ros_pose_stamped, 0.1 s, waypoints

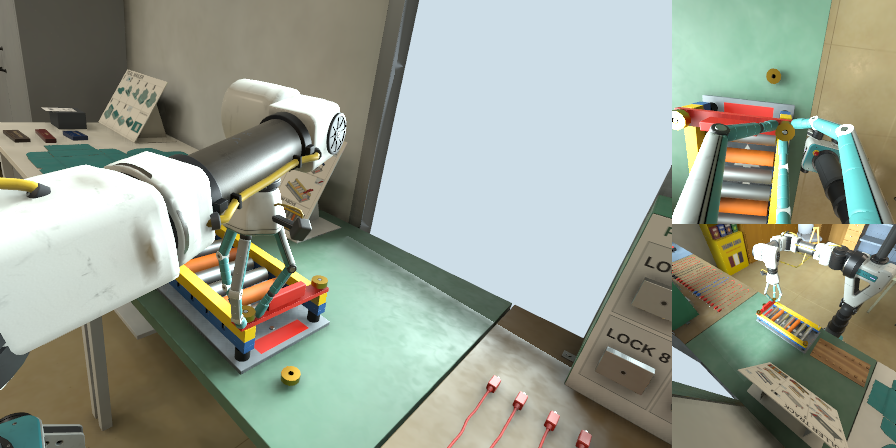R 427 -393 91, 0 0 -100, -97 24 0, 23, tips 0 -16 198, 17 10 199, -16 8 199. Base. Camera 195 -814 453, 62 68 -38, 77 -61 16
pose: {position: {x: 0.4271, y: -0.3932, z: 0.0913}, orientation: {x: -0.616, y: 0.788, z: 0.000, w: 0.000}}
gripper: {position: 0.0229}
thumb: {thumb_x: 0.0000, thumb_y: -0.0159, thumb_z: 0.1982}
index: {index_x: 0.0166, index_y: 0.0098, index_z: 0.1991}
middle: {middle_x: -0.0164, middle_y: 0.0083, middle_z: 0.1987}
base: {forward: 0.0000, left: 0.0000, turn_left: 0.000}

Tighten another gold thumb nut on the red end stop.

pose: {position: {x: 0.4272, y: -0.3931, z: 0.0919}, orientation: {x: -0.521, y: 0.853, z: -0.002, w: 0.003}}
gripper: {position: 0.0081}
thumb: {thumb_x: 0.0000, thumb_y: -0.0029, thumb_z: 0.1937}
index: {index_x: -0.0026, index_y: -0.0017, index_z: 0.1915}
middle: {middle_x: 0.0023, middle_y: 0.0003, middle_z: 0.1918}
base: {forward: 0.0001, left: 0.0006, turn_left: 0.000}
